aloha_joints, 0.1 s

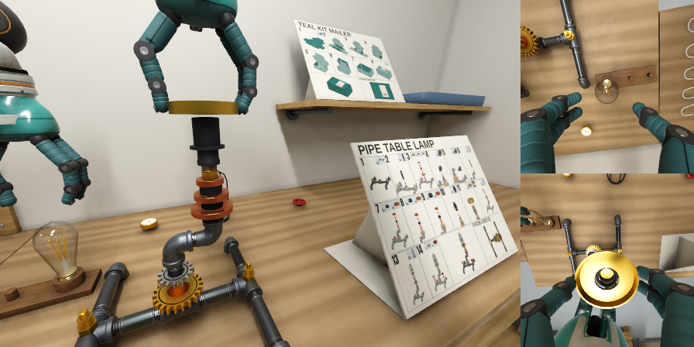R joints 114 26 -77 67 -72 95 -42, 474 46 332, 0 1 -100, 31 -95 -1, 80, tips 0 -50 146, 12 47 146, -12 47 146. L joints 82 68 -71 83 95 -88 -50, 518 324 193, 0 0 -100, -12 99 0, 71, tips 0 45 146, 12 -44 147, -12 -43 147. Torso joints 487. Base. Head -4 16. Camera 201 -7 312, 96 -7 -28, -7 -100 0
[1.434, 1.179, -1.232, 1.455, 1.650, -1.529, -0.868, 0.57, 0.000, 0.045, 0.146, 0.012, -0.044, 0.147, -0.012, -0.043, 0.147, 1.993, 0.457, -1.345, 1.178, -1.250, 1.656, -0.728, 0.64, 0.000, -0.050, 0.146, 0.012, 0.047, 0.146, -0.012, 0.047, 0.146, 0.487, 0.000, 0.000, 0.000, -0.070, 0.279]

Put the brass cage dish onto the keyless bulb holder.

[1.434, 1.179, -1.232, 1.455, 1.650, -1.529, -0.868, 0.57, 0.000, 0.045, 0.146, 0.012, -0.044, 0.147, -0.012, -0.044, 0.147, 1.983, 0.460, -1.343, 1.181, -1.248, 1.649, -0.730, 0.52, 0.000, -0.032, 0.144, 0.012, 0.031, 0.145, -0.012, 0.032, 0.146, 0.487, 0.000, 0.000, 0.000, -0.070, 0.279]
